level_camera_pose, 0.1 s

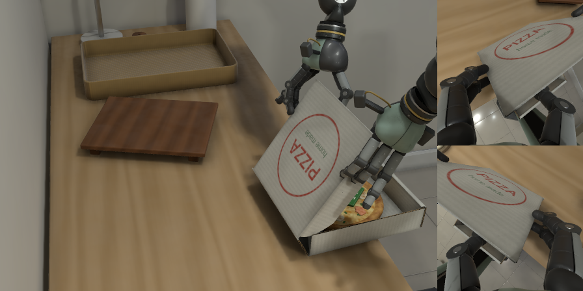R 196 608 1024, -17 87 -46, -81 14 56, 68, tips 0 -44 145, 23 46 146, 0 42 147, -23 101 130. L 253 608 847, -41 87 27, 32 -14 94, 69, tips 0 44 145, 23 -45 147, 0 -42 146, -23 -100 131. Base. Camera 791, -1 56 83, 100 1 0
R549652506483587454419514556068t500500500i500500500m500500500r500500500 L563652462459587527532486594069t500500500i500500500m500500500r500500500 B500500500

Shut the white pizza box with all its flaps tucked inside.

R550653506485587454418516556052t500504499i500495500m500494500r500494505 L564653463461587529533484593065t500499500i500513500m500504500r500497497
